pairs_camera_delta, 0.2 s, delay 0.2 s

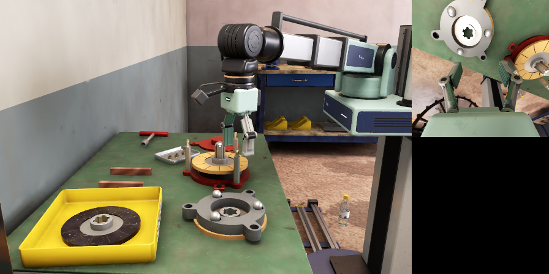R 70 22 792, 0 96 29, -45 -26 86, 72. Base. Camera 401, 0 -96 -28

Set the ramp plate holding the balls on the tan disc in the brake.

position x=+14 y=+71 z=-84 rotation rx=-0.3 ry=+0.0 rz=-0.1 | base forward=+0 left=+0 turn_left=+0.0
